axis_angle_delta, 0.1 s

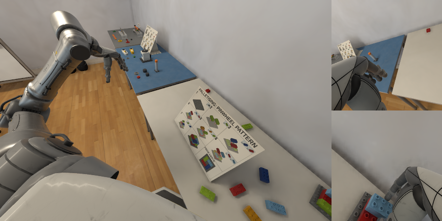R 469 -649 47, 1 -1 -100, 83 -56 1, 23, tips 14 23 133, 17 77 135, 7 48 70, -11 46 62. L 494 458 367, 0 0 -100, -100 0 0, 104, tips 9 10 133, 25 -112 135, 7 -113 135, -11 -113 131. Base. Camera 125 31 666, 61 27 -75, 40 -91 0

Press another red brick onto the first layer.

right position: -0.1 0.1 1.3; rotation: 0.08 0.12 0.99 0.3; gripper: 3.3; thumb: -0.1 -0.6 0.1; index: 0.0 0.7 0.1; middle: -0.1 0.0 0.7; ring: 0.0 -0.2 0.7
left position: 0.0 0.0 0.0; rotation: -0.71 0.70 -0.05 0.1
base: 0.0 0.0 0.0
